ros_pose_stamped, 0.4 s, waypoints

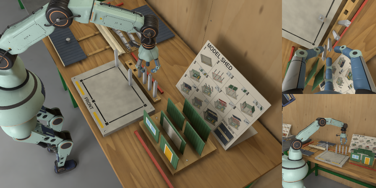R 551 -294 168, 0 1 -100, 100 6 0, 32, tips 0 -24 146, 21 12 146, -21 12 146. Base. Camera 107 -1098 1218, 27 53 -81, 89 -45 0
pose: {position: {x: 0.5509, y: -0.2944, z: 0.1680}, orientation: {x: -0.684, y: -0.729, z: -0.001, w: 0.003}}
gripper: {position: 0.0324}
thumb: {thumb_x: 0.0000, thumb_y: -0.0242, thumb_z: 0.1464}
index: {index_x: 0.0208, index_y: 0.0123, index_z: 0.1462}
middle: {middle_x: -0.0209, middle_y: 0.0122, middle_z: 0.1462}
base: {forward: 0.0000, left: 0.0000, turn_left: 0.000}

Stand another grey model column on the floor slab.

pose: {position: {x: 0.5609, y: -0.3036, z: 0.1566}, orientation: {x: -0.685, y: -0.729, z: -0.002, w: -0.001}}
gripper: {position: 0.0322}
thumb: {thumb_x: 0.0000, thumb_y: -0.0236, thumb_z: 0.1462}
index: {index_x: 0.0209, index_y: 0.0124, index_z: 0.1461}
middle: {middle_x: -0.0209, middle_y: 0.0124, middle_z: 0.1462}
